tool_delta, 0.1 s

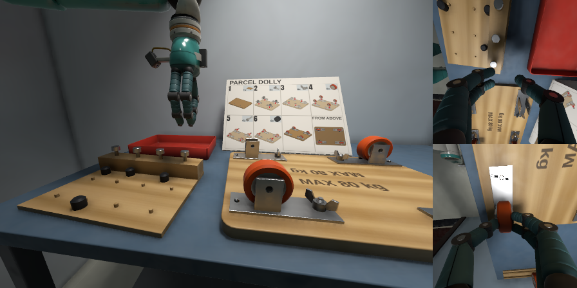R 362 72 138, 11 99 2, 15 -4 99, 19, tips 0 -18 145, 12 18 147, -12 18 147. L -61 23 329, -1 100 0, 12 0 99, 34, tips 0 26 146, 12 -25 147, -12 -25 147. Base. Camera 157, 0 25 97, 100 0 0

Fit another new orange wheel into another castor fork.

R500500501500500500502t500498500i500502500m500501500 L500500500500500500501t500500500i500500500m500500500 B500500500
